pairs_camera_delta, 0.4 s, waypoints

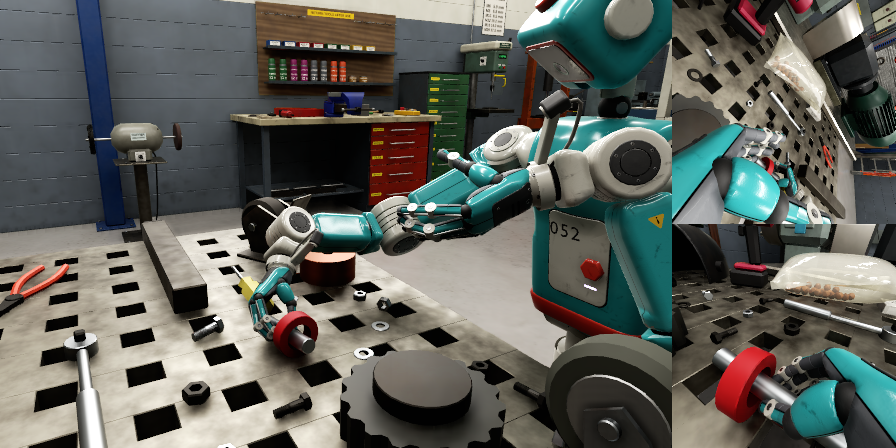R -65 137 589, 44 83 -35, -79 16 -59, 12, tips 9 20 82, 13 42 83, 2 40 82, -9 35 80, -18 37 72. L 85 -37 434, -78 -31 55, 55 -76 34, 63, tips 10 8 81, 14 -68 83, 2 -70 83, -8 -70 81, -19 -68 68. Camera 315, 1 -96 -27

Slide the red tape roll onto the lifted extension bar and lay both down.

R: position x=+0 y=+0 z=+0 grip=+8 thumb thumb_x=+0 thumb_y=-5 thumb_z=+0 index index_x=+0 index_y=+5 index_z=+0 middle middle_x=-1 middle_y=+4 middle_z=+0 ring ring_x=+0 ring_y=+4 ring_z=+0 little little_x=+0 little_y=+5 little_z=+0 | L: position x=+0 y=+0 z=+0 thumb thumb_x=+0 thumb_y=+0 thumb_z=+1 index index_x=+0 index_y=-1 index_z=+0 middle middle_x=+0 middle_y=-1 middle_z=-1 ring ring_x=+0 ring_y=+0 ring_z=+0 little little_x=+0 little_y=+0 little_z=+0
